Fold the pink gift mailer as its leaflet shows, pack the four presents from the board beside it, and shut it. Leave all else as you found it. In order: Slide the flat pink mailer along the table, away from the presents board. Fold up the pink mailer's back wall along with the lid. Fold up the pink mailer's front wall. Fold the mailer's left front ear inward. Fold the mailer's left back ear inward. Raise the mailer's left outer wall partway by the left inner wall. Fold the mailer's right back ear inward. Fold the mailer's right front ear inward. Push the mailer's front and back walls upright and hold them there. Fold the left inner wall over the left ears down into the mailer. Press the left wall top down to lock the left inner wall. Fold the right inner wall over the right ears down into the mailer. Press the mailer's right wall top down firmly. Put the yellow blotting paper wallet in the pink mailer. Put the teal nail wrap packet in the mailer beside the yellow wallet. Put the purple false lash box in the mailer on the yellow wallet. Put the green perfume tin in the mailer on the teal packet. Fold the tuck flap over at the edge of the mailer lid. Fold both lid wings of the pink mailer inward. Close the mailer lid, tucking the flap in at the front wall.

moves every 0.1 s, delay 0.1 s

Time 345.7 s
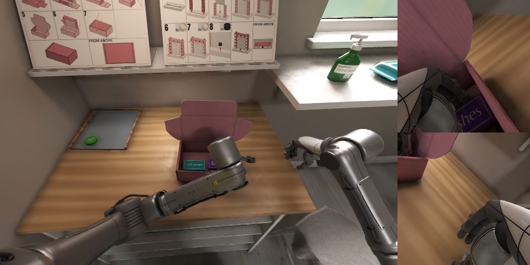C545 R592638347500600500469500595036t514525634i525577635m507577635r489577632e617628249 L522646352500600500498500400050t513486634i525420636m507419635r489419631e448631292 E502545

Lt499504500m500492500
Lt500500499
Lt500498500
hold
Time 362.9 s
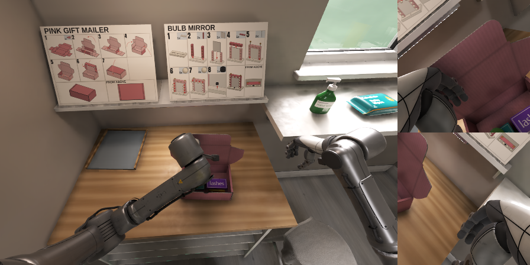C545 R592636347500600500469500595036t514525634i525577635m507577635r489577632e618629249 L496644352500600500497500400061t512488634i525411635m507410635r489410631e431637284 E502545

R499480499e499480501 L499481499e500479500
R499484499e498481499 L499485499e498480499
R499490499e498487499 L499490499e499486499
hold
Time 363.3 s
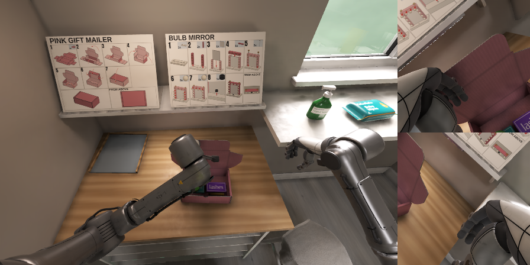C545 R592638347500600500469500595036t514525634i525577635m507577635r489577632e617629249 L496646352500600500497500400061t512488634i525411635m507410635r489410631e431638283 E502545

hold
Ri500499500r500498500 L481503500501499486500t500499500i500501500m500501500
Rt501503500i500496500m500497500r500495500 L463506500502499472500t501496500i500504500m500504500r500504500
Rt501504500i500495500m500496500r500494500 L453508499503498466500t501495500i500505500m500505500r500505500
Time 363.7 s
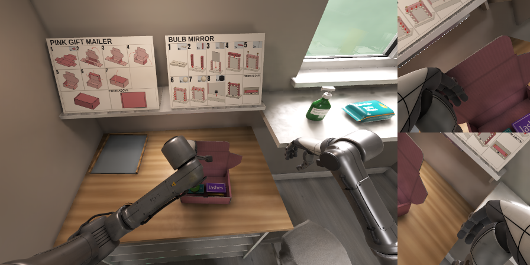C545 R592639347500600500469500595035t514525634i525577635m507577635r489576632e616628248 L491647352512599500498501400061t512487634i525411635m507411635r489410631e427638279 E502545

R493498497t501504500i500495500m500496500 L453507499502497466500i500505500m500505500r500505500
R474508494500502500500t500501500i500499500m500499500 L457507502499494467500t500491499i499505499
R452519491500504500500t501509498i499495499m500498500 L462507504494491469500t500499500i500501500
R439523489500504500500t500500501i500499500m500499500 L470506506486487474500t500496500i500503500m500502500
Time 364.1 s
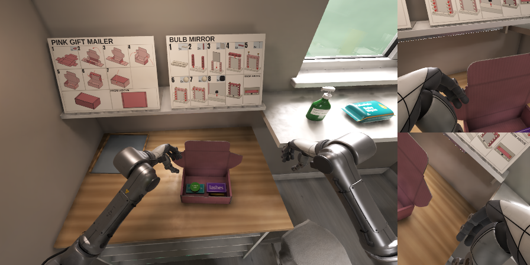C545 R586641346500600500471500596027t515529634i525572635m507573635r489571632e615630248 L476650354557582502504500400047t514480634i525418635m507416635r489415631e411642257 E502545

R436523489500504500500t500503500i499498500 L479502506480485480500t500503501i500499501m499500500e500500501
R436523488500504500500t501512497i499493498m500496499 L489499507475484486500t500502500i500499500e507499517
R437523488500504500500t500502500i500499500m500500501 L495498507472484491500m500499500
R438523488500504500500t499497501i501502501m500499501 L498497507471485493500
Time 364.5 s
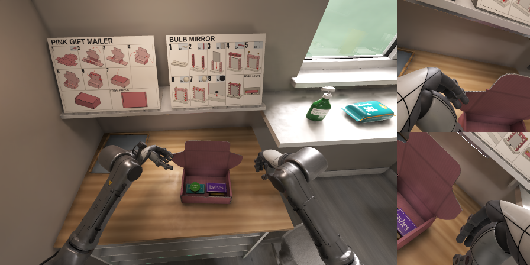C545 R559651342500600500477500597014t517538633i524566634m507570634r489571632e599640247 L470650356577563495521466408049t513482634i525417636m506416635r489415631e410642254 E502545

R438523488500505500500 L499496507471485494500
R437523487500505500500 L499496507470486494500
R437523487500504500500i500501500e466508499 L498497506470486494500
R437522488500504500500e484501510 L498497506471486494500e505489530
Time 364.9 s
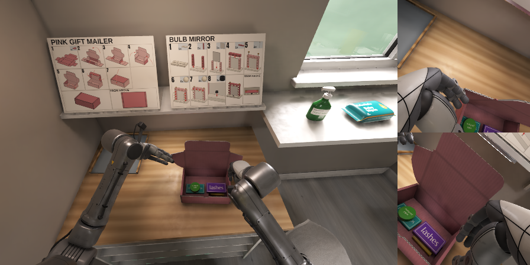C545 R533661337500600500484500599023t515531635i525570636m507571636r489571632e579647244 L469649359585550487533429438050t513482634i525416635m507416635r489415631e416641267 E502545

R439522489500504501500e496497522 L500497506471486494500e488484529
R443523492500503501500e499494531 L500497506471485493500e476479529
R448523497500502501500e497492537 L498497506471485493500e473477527
R454521502e494490539 L498497506471486493500e473475526
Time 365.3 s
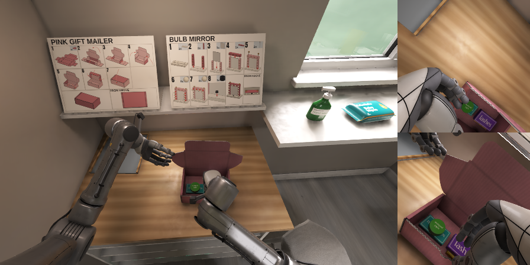C545 R508671333501600500489500599023t515531635i525571636m507571636r489571632e575646251 L470647362593536488533408481050t513482634i525416635m507416635r489415631e413635278 E502545

R462518505e487492530 L498497505471486494500e474473524
R479511504e489496515 L499497504470485494500e475473522
R494503501500500501500 L499497504471485493500e484478520
L500497504471485493500e491482518
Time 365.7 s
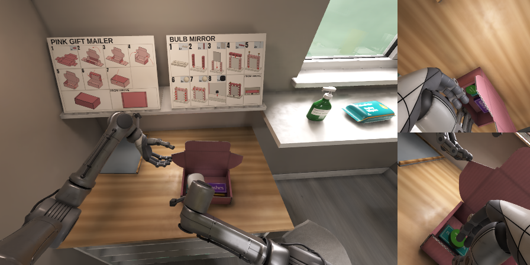C545 R495677335501600500490500599023t515531635i525571636m507571636r489571632e571643262 L469646364597523496523407528050t513482634i525416635m507416635r489415631e403625287 E502545

L503496505472486493500e497485517
L515497511478489495500e509489519
L525498514486493497500
R501499500 L521499509493497499500
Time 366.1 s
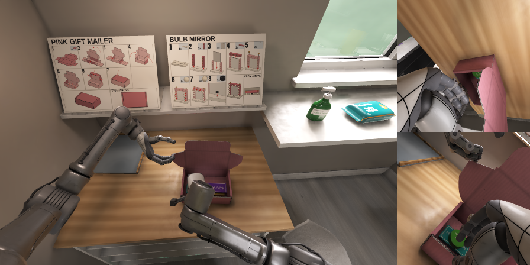C545 R495677335500600500490500599023t515531635i525571636m507571636r489571632e571643263 L473645369599515507507422562050t513482634i525416635m507416635r489415631e401619294 E502545

L509498502
L502498499
hold
hold
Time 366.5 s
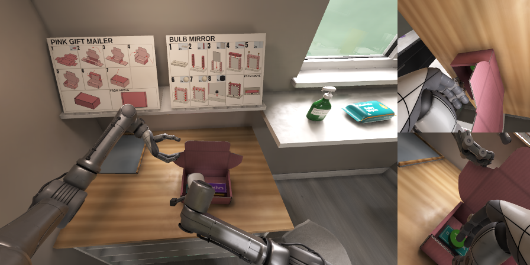C545 R495677335500600500490500599023t515531635i525571636m507571636r489571632e570643263 L476645371599515508506425566050t513482634i525416635m507416635r489415631e405618298 E502545

hold
L502499499
R502499499 L503499499
hold
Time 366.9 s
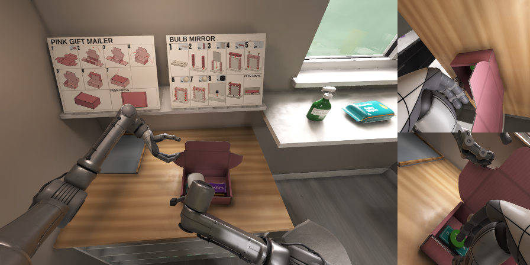C545 R495677335500600500490500599023t515531635i525571636m507571636r489571632e570643262 L477645371599515508506425565050t513482634i525416635m507416635r489415631e405618298 E502545

hold
hold
R501512500 L511499498502500500500
R501524500 L520499498504500500500
R502527499 L526500498505499500500
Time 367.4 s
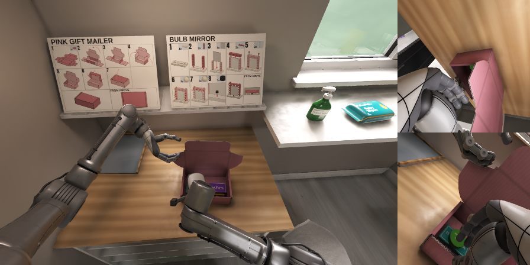C545 R495679335500600500490500599023t515531635i525571636m507571636r489571632e571644262 L478645371599514508506424565050t513482634i525416635m507416635r489415631e406619298 E502545

R502521498 L524500498505499500500
R501512498 L515499498
R500504499
hold
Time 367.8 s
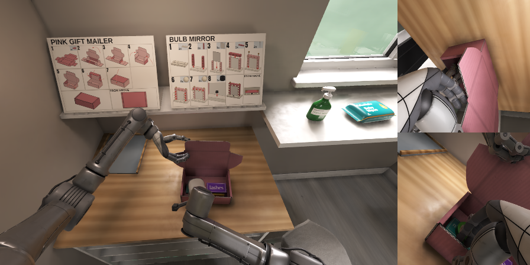C545 R495688335500600500490500599023t515531635i525571636m507571636r489571632e570644260 L487645370599514510505420560050t513482634i525416635m507416635r489415631e409621297 E502545

hold
hold
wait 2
R500498499
hold
